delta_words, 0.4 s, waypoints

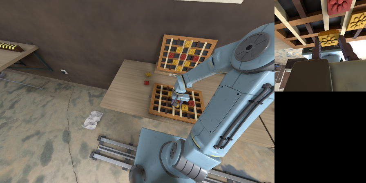R 256 576 321, -4 99 -17, 98 0 -22, 43. Base. Camera 656, 0 81 59, 100 0 0

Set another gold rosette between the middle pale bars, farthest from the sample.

R right 14 down 17 near 46 cw 1 close 9 B500500500
